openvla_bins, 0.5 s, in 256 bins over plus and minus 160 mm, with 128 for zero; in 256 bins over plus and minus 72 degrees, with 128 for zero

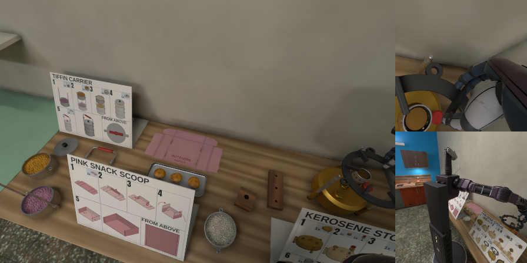R 593 96 573, -16 72 67, 75 -35 56, 36, tips 15 15 105, 21 64 105, 6 64 105, -9 36 47, -18 35 43. Base. Camera 760, 0 -62 -78

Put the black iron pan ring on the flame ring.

132 120 138 126 127 128 66 127 128 129 128 128 128 128 127 128 128 128 128 128 128 128 128 128 128
